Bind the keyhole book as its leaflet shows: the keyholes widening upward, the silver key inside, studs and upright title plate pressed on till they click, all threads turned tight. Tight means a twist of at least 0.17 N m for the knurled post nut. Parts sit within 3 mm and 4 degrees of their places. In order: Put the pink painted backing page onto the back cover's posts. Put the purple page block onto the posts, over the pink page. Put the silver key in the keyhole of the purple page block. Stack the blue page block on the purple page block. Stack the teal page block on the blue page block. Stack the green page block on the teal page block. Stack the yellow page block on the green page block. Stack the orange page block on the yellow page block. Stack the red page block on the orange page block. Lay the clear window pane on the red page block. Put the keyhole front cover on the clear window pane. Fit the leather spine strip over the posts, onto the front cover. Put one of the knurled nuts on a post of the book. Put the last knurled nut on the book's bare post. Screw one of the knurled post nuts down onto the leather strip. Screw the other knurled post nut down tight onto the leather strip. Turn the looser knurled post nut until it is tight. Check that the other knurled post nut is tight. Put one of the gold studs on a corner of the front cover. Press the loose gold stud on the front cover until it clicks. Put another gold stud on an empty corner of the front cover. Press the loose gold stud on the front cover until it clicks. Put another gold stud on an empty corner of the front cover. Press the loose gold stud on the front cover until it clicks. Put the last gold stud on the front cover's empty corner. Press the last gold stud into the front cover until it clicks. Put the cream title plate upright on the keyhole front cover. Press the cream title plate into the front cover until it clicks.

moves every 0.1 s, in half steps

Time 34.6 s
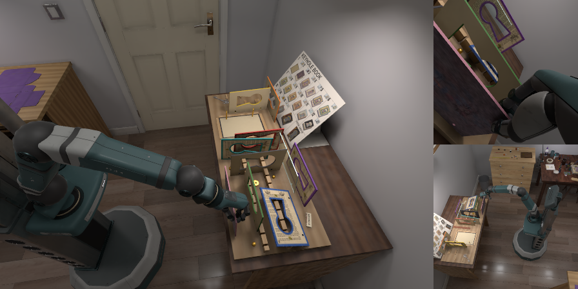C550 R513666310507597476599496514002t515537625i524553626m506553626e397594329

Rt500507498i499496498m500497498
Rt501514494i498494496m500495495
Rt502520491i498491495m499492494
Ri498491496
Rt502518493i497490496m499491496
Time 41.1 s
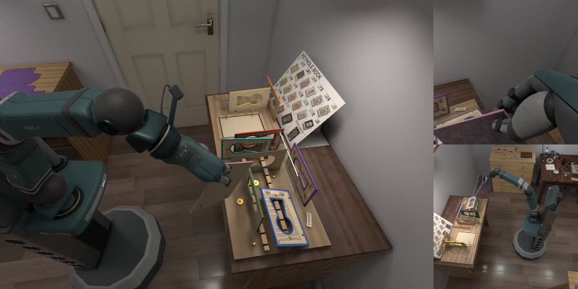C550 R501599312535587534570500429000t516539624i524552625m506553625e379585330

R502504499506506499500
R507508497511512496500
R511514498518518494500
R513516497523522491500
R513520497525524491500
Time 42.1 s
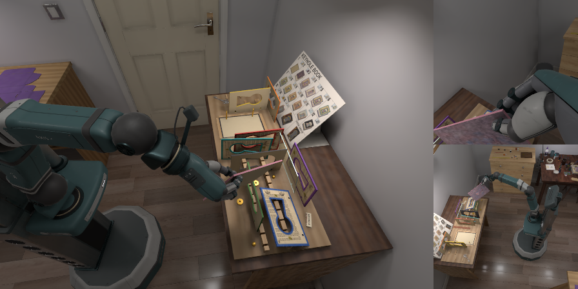C550 R509607311560565546541525412000t516539624i524552625m507553625e378585330

R513522497527524490500
R513520497527524490500
R515520497527524490500
R517522496529524492500
R515522497529524492500
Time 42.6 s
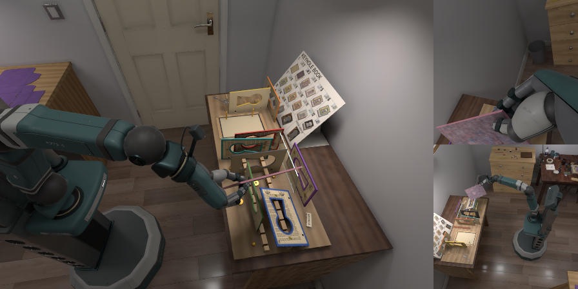C550 R514612310575547545524545414000t516539624i524552625m507552625e379585330

R515522497529524490500
R515522499529524490500
R516522500529522490500
R516522500529522490500
R516522500529522490500
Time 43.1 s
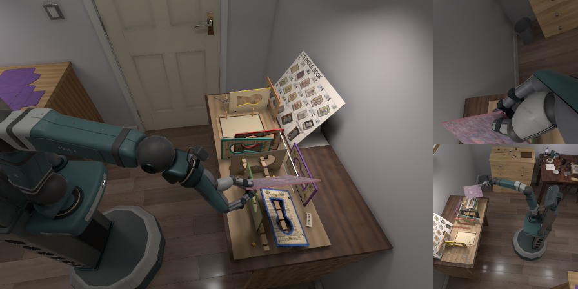C550 R519618309588529538511565425000t516539624i524552625m507552625e381586330

R516522500529522492500
R516520500529522492500
R515520499529522490500
R515518499527520492500
R512516501522516495500
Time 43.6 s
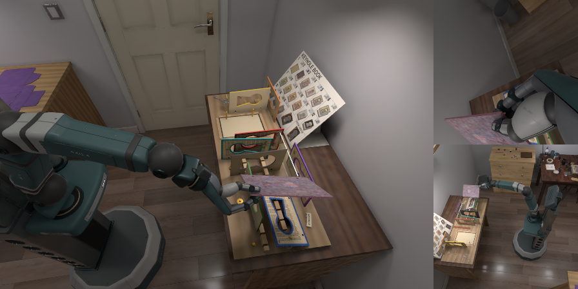C550 R523622309596515526503582443000t516538624i524552625m507552625e384587330

R508512502515510495500
R504506501
R500500500502502499500m499493497
R500498500
hold
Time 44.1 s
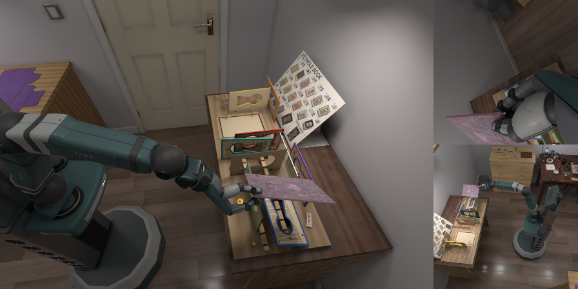C550 R524623309597512523502585447000t516538624i524552625m507552625e385588330

hold
hold
B500500503
B500500512
B500500526
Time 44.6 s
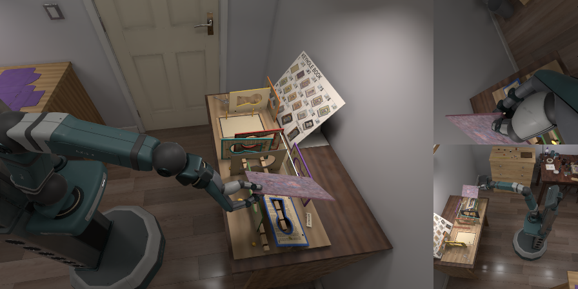C550 R525623313596512525503585447000t516538624i524552625m507553625e385588331

R499500504 B500500540
B500500551
R501498502 B500500561
R501498502 B500500568
B500500574
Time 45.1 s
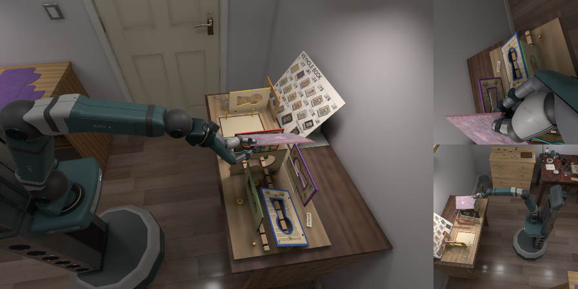C550 R525623354588512545514585449000t516538624i524552625m507552625e386588340

B500500576
B500500577
B500500575
B500500570
Rt503521491m499493497 B500500561
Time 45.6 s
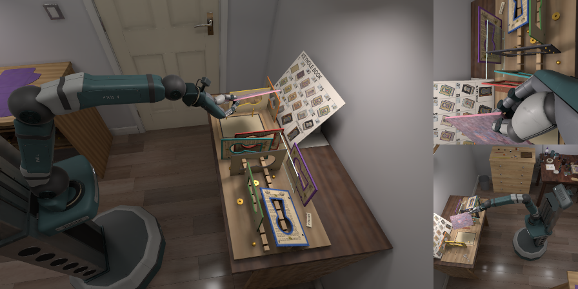C550 R513623405573512567528585455000t516538624i524552625m507553625e383588354

B500500552
B500500541
R500500500 B500500528
R500500498 B500500514
R501500496
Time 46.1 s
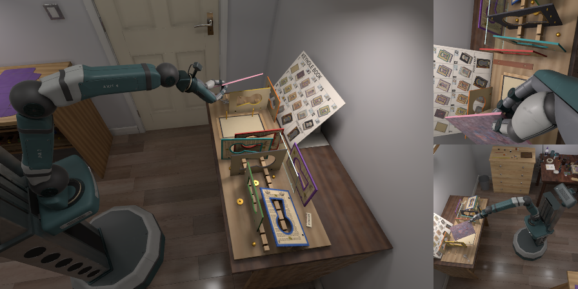C550 R505624424565512575532585458000t516538624i524552625m507553625e380588360

hold
hold
hold
R504510491505506503500
R509524480511512507500
R515540471517518508500
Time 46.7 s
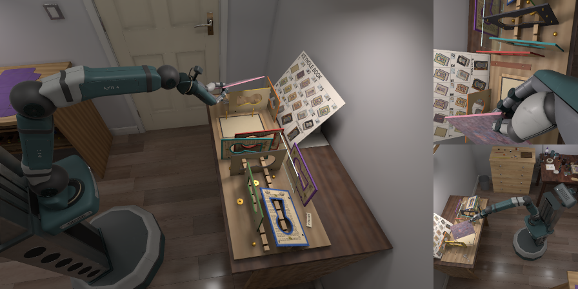C550 R506626421568511572529587460000t516538624i524552625m507553625e380588360

R520552468520522511500
R521568480526524512500
R520580501529522509500
R516588526531520507500
R515594541531518507500
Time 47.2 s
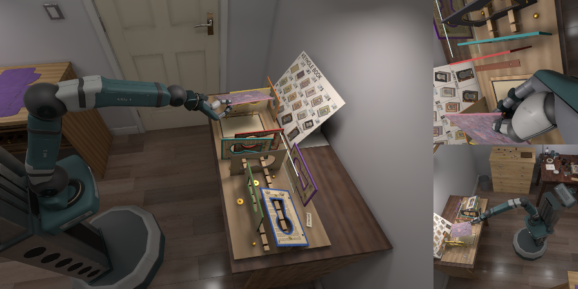C550 R512644419581502559514597478000t516538624i524552625m507553625e387591362

R511588540527514506500
R508580529519510505500
R503564515512504503500
R498548508
R498526501
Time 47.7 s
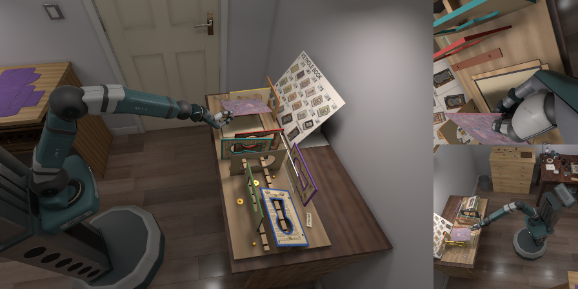C550 R514664425585497552508599492000t516538624i524552625m507553625e395598368

hold
R500502500500500500500
R500500500
R500502500
R498516500
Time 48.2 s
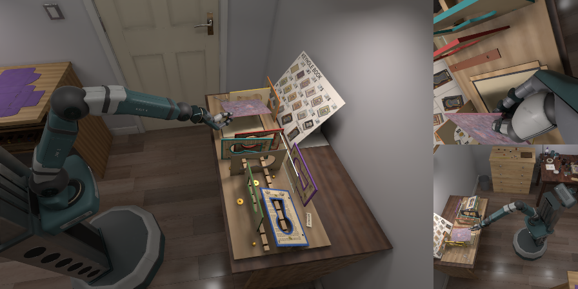C550 R514665425585497552508599492000t516538624i524552625m507553625e395598368

R496534501
R496544501
R498544501
R498542500
R500538500
